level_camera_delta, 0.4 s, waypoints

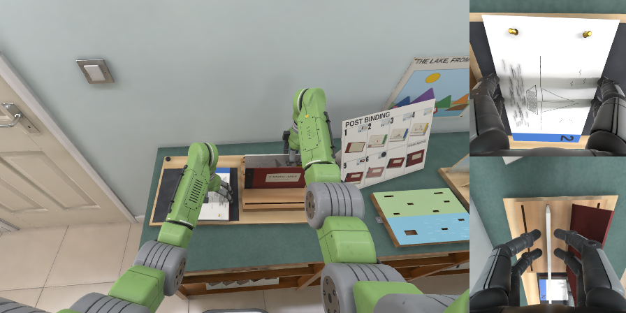R 212 652 524, 0 100 0, 2 0 -100, 20, tips 18 -18 147, 18 18 147, -18 18 146, -18 -18 147. L -95 768 424, 0 100 1, -100 0 0, 126, tips 18 80 142, 18 -79 142, -18 -79 142, -18 80 142. Base. Camera 796, 0 78 63, 100 0 0

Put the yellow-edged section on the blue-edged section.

R500499500500500500498t500502500i500499500m500498500r500501500 L500500500500500500500t500485505i500528507m500528507r500471508 B500500500
